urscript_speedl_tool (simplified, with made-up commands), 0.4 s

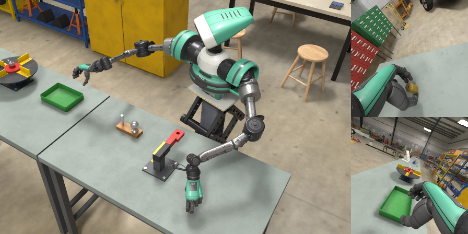R -525 1280 1744, -42 90 -9, -78 -32 53, 57, tips 15 11 124, 21 83 125, 4 82 125, -12 82 121, -28 84 109. L 99 1451 1018, 0 100 1, -2 -1 100, 43, tips 15 -18 124, 23 -75 125, 6 -76 125, -10 -40 66, -21 -39 60. Base. Camera 1482, 2 66 75, 100 -2 0

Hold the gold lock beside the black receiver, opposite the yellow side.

right: speedl(in_tool([0.000, 0.000, 0.000, 0.00, 0.00, 0.00]), a=5)
right: rq_move(105)
right: set_thumb([0.000, 0.000, 0.000])
right: set_index([0.000, 0.000, 0.000])
right: set_middle([0.000, 0.000, 0.000])
right: set_ring([0.000, 0.000, 0.000])
right: set_little([0.000, 0.000, 0.000])
left: speedl(in_tool([-0.002, 0.001, 0.009, 0.00, 0.00, 0.00]), a=5)
left: rq_move(174)
left: set_thumb([0.000, -0.019, 0.000])
left: set_index([0.000, 0.022, 0.000])
left: set_middle([0.000, 0.017, 0.000])
left: set_ring([0.000, 0.000, 0.000])
left: set_little([0.000, 0.000, 0.000])
set_base([0.000, 0.000, 0.000])
